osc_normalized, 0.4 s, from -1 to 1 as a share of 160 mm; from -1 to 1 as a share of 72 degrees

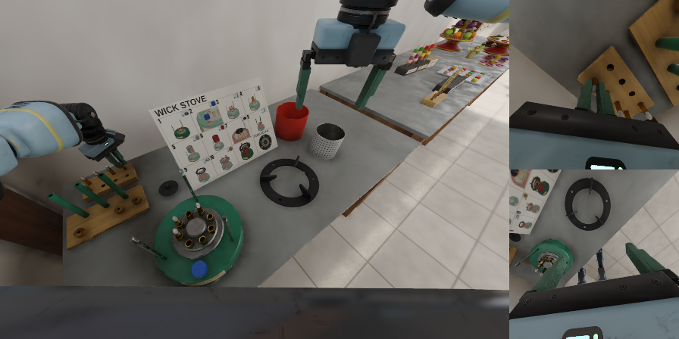R 499 -146 373, 0 0 -100, 0 -100 0, 110. L 615 519 58, 1 0 -100, -95 32 0, 11. Base. Camera 183 1 544, 64 0 -77, 1 -100 0

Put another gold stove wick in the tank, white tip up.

[0.000, 0.000, 0.000, 0.000, 0.000, 0.000, -1.00, -0.037, -0.055, 0.181, 0.000, -0.001, 0.017, 0.88, 0.000, 0.000, 0.000]
